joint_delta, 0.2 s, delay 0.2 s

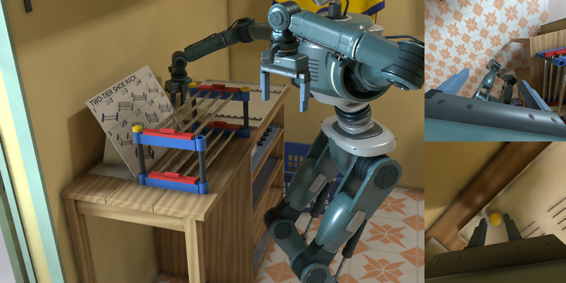R joints 69 77 -90 67 85 -63 -122, 421 -629 39, 7 -16 -98, -91 -42 0, 37. L joints 145 70 -113 127 -57 103 -95, 300 279 352, -1 0 -100, 48 -88 0, 110. Torso joints 380. Base. Camera 738 1361 784, -20 -88 -42, -97 25 -5

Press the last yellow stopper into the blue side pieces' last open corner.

R485491497488505518498500 B500500500
